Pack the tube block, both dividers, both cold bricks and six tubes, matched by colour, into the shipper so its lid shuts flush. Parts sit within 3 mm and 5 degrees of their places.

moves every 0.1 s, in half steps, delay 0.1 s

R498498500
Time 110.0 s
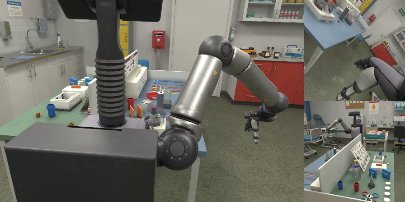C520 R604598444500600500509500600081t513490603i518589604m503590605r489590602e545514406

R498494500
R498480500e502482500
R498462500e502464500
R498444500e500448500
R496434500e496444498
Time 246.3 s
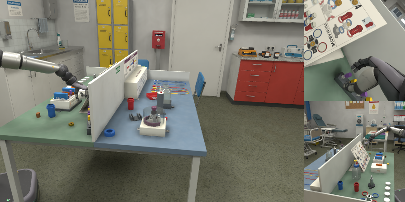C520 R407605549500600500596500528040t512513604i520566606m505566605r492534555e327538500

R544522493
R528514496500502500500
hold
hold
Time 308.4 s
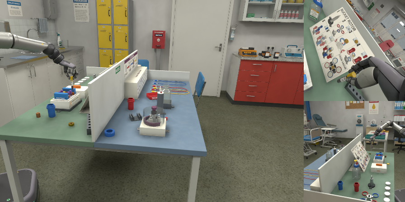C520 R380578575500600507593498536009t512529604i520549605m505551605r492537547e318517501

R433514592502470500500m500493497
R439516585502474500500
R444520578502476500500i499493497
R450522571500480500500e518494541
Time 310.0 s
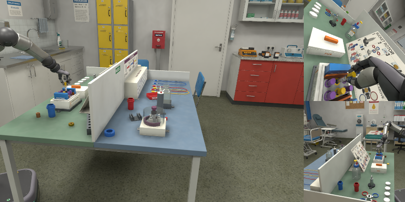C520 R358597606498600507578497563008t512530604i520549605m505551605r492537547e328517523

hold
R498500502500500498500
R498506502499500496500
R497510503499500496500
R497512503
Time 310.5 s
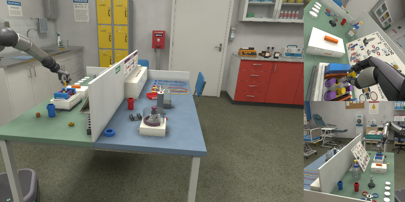C520 R358598606499600507578496563008t512530604i520549605m505551605r492537547e328518523

R498512502
R498514500
R498514500
R498514502
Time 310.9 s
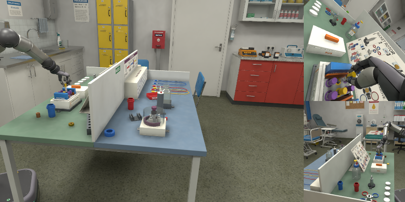C520 R358600606500600507577496563008t512530604i520549605m505551605r492537547e329519524

R498512502
R498512502
R498512502
R498514502
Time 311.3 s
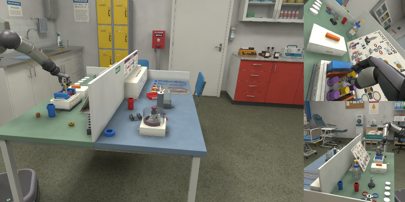C520 R358603606500600507577496563008t512530604i520549605m505551605r492537547e330521524

R498512502
R498512502
R498512502
R498514502
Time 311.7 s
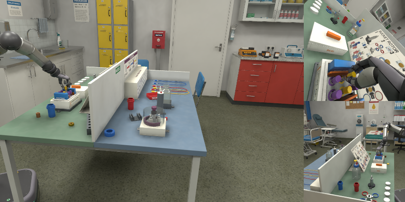C520 R358605606500600507577496563008t512530604i520549605m505551605r492537547e331522525

R500514502m500492496
R500512502
R498512502
R498514502
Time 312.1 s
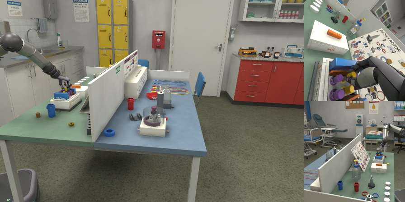C520 R358608606500600507578496563008t512530604i520549605m505551604r492537547e332524525

R498514502
R498512500
R498510500
R498510500
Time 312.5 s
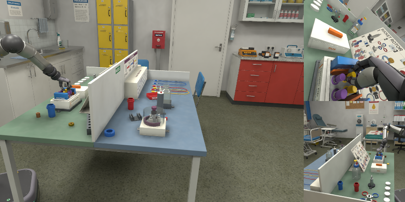C520 R358610606500600507578496563008t512529604i520549605m505551604r492537547e333526525

R498508502
R498506502
hold
R498502502
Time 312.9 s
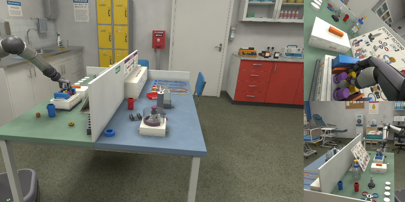C520 R358612606500600507578496563008t512529604i520548605m505551604r492537547e333527526

hold
hold
R500498502
hold
hold
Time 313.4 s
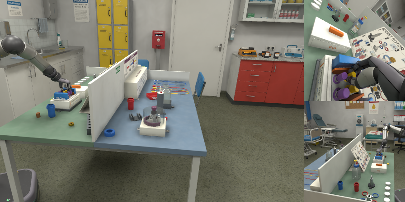C520 R358612606500600507578496563008t512529604i520548605m505551604r492537547e333526526

R498500502
hold
hold
R498498502t501508497i499497499m500496498
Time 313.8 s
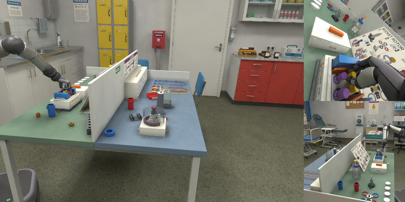C520 R358612606500600507578496563008t512529604i520548605m505551604r492537547e333526526

Rt501500500i500499500m500499500
Rt500498500i500501500m500501500
Rt500497500i500503500m500503500
R498496502t500497500i500504500m500504500
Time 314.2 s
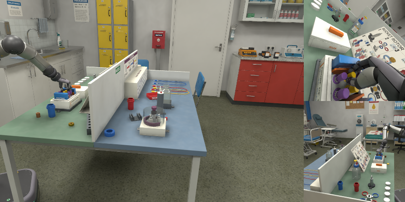C520 R358611606500600507578496563012t512527604i521550605m505552604r492537547e333526526

R498494502t500493500i500507500m500507500r500499502
R498482502t500494500i500506500m500505500r500499504
R498470502t500496500m500502501r500499504
R498458502r500499505
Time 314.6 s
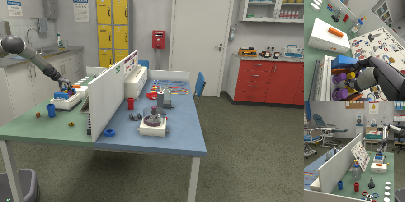C520 R358609606500600507578496563024t512521604i521557605m505558605r492535550e332525525

R498456502i499501500r500499504
R498466502r500499504
hold
hold
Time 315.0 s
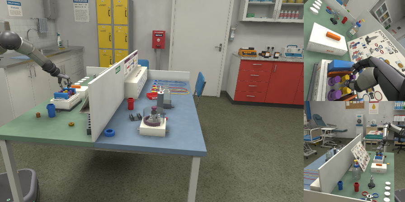C520 R358603606500600507578496563025t512520604i520558605m505558605r492534555e330521524

hold
hold
R499492522498494500500t500492500i500509500m500509500
R499486545498486500500t500490500i500510500m500510500
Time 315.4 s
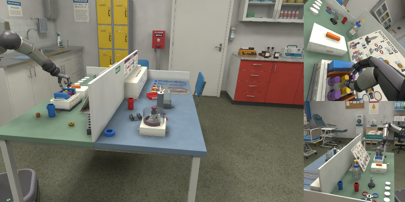C520 R358603606500600507577496563025t512520604i520558605m505558605r492534555e330521524

R499480571498476500500
R498482584498468500500
R498484587498462498500
R498486584498460498500
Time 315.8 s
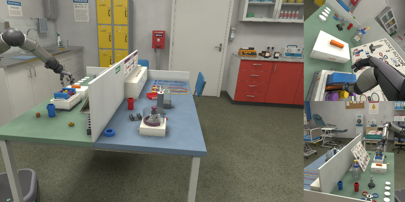C520 R358600619499600505565497576044t512511604i520567605m505567605r492534555e330518536

R497490579498460498500
R498494575496460499500
R497500571496460499500
R500502567497462497500
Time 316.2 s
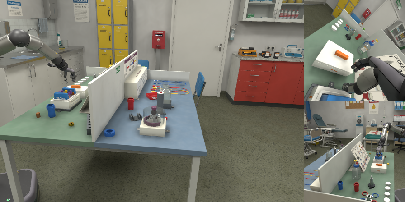C520 R358599633499600502545499589044t512511604i520567605m505568605r492534555e332522546

R498508565498464498500
R498514565498464498500
R496520565498464498500
R499526563498466498500
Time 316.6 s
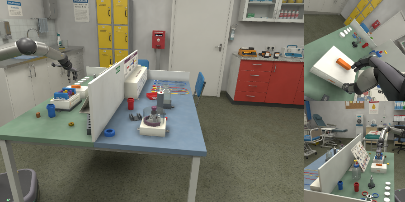C520 R358601644499600501525499597044t512511604i520567605m505568605r492534555e335534553

R499530561498470498500
R498534559498474498500
R497534553500480498500
R497530544500486498500
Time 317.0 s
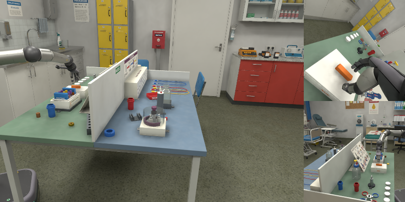C520 R358607654500600500508500600044t512511604i520567605m505568605r492534555e333545564

R496518528
R497508512
hold
hold
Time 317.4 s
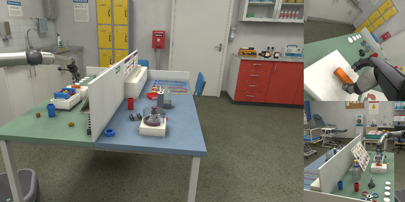C520 R358610658500600500505500600044t512511604i520567605m505568605r492534555e332549568

hold
R498516500t500506500i500495500m500495500
R498532500
R498542500t500506500m500495500
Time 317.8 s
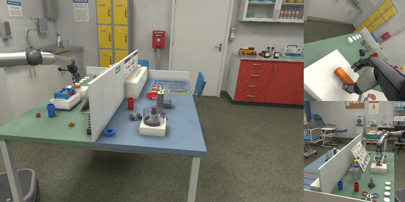C520 R358612658500600500505500600038t512514605i520564605m505564606r492534555e332550568

R498538500t500505500i500496500m500495500e498530502
R498524500t500504500i500496500m500495500
Rt500504500i500496500m500495500
R498502500t500504500i500496500m500494500
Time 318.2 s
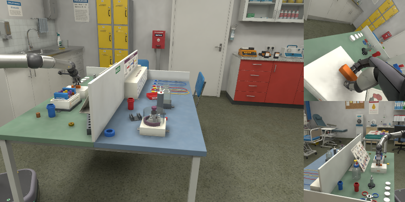C520 R358617658500600500505500600028t512519605i520560605m505559606r492534555e331554568

Rt500504500i500496500m501495500
Rt500505500i500496501m501494500
Rt500505500i500496501m500494500
Rt500505500i500495500m500494500
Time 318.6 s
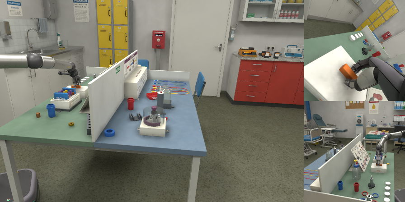C520 R358618658500600500505500600018t513524605i520555606m506553606r492534555e331554568

Rt500501500i500493500m500499500
Ri500493500m500500499
Rt500503499i500499499m500497498
Rt501512497i499496498m499493497
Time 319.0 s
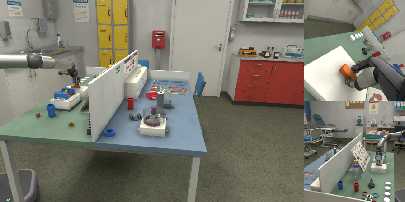C520 R358617658500600500505500600016t512523605i520551606m506552606r492534555e331554568

Rt502521493i499493496m499489496r500500498
Rt503526490i498489496m499488495
R498494500r500500498
R498478500m499488494r500500498
R498458500500504500500r500500498
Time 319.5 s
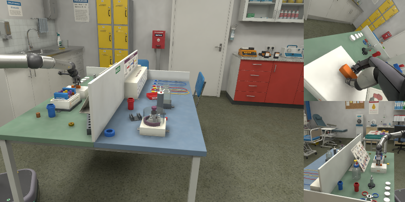C520 R358618658500600500505500600013t513526604i520551605m505551605r492534553e332554568

R498440500500512500500t502523491r500500498
R497428495500520500500
R497424493500528500500r500500498
R498424489500532500500
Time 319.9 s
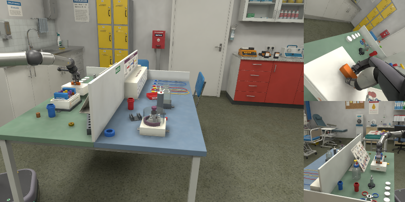C520 R358607657500600500513500599013t513526604i519551605m504550605r492534551e332544566

R497426485500536500500
R498430481500538500500r500501498e487422483
R497436477500540500500e485428483
R497442475500540500500e481430484
